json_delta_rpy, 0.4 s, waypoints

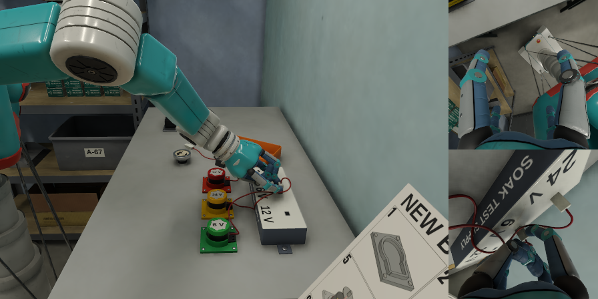R 593 -466 66, 67 -41 -62, 55 -30 78, 0, tips 0 24 80, 14 0 124, 0 -5 96, -16 0 123. L 277 87 254, 0 0 -100, 0 -100 0, 126, tips 0 73 123, 73 0 123, 0 -73 123, -73 0 123. Base. Camera 194 -931 441, 45 78 -44, 87 -49 1

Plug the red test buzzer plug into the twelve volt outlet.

{"right": {"position": {"x": -16.0, "y": 21.3, "z": 30.8}, "rotation": {"roll": 2.3, "pitch": 1.1, "yaw": -0.4}, "thumb": {"thumb_x": 0.0, "thumb_y": -1.0, "thumb_z": 4.1}, "index": {"index_x": 0.3, "index_y": 0.0, "index_z": 0.0}, "middle": {"middle_x": 0.0, "middle_y": -5.3, "middle_z": -8.9}, "ring": {"ring_x": 0.5, "ring_y": 0.0, "ring_z": -0.3}}, "left": {"position": {"x": 0.1, "y": 0.0, "z": -0.1}}}
